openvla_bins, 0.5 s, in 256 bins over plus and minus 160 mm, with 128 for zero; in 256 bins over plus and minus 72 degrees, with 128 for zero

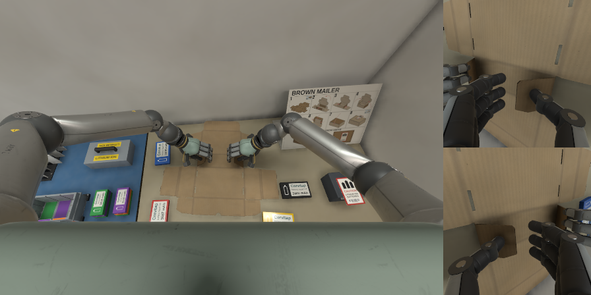R 62 46 839, -52 41 75, -85 -28 -44, 36, tips 0 -28 145, 23 26 147, 0 26 147, -23 26 147. L -80 45 841, 52 44 74, -86 23 46, 36, tips 0 28 145, 23 -25 147, 0 -25 147, -23 -25 147. Base. Head 0 60. Camera 813, 0 -50 -87

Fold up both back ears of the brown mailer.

113 136 142 128 124 130 70 128 128 128 128 128 128 128 128 128 128 128 128 144 137 143 128 133 125 70 128 128 128 128 128 128 128 128 128 128 128 128 128 128 128 128 128
